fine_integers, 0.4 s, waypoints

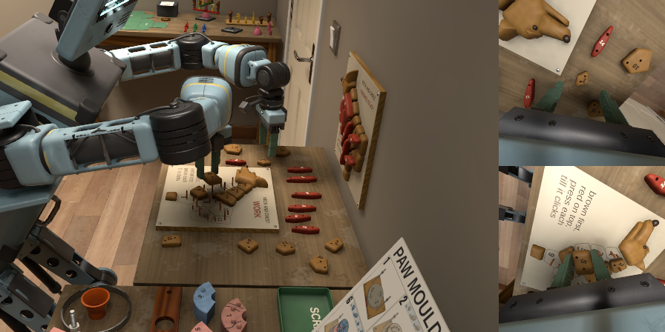R 434 8 65, 0 0 -100, 79 61 0, 34. L 599 179 59, 0 0 -100, -28 96 0, 68. Camera 465 -1131 695, 6 88 -47, 100 -4 6
43432,816,6498,-13868,-28178,-54,3363,59880,17943,5912,4425,-31099,38,6800

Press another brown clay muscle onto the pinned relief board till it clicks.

43557,879,5278,-14076,-28112,-56,0,59814,17978,2401,4429,-31090,32,4313
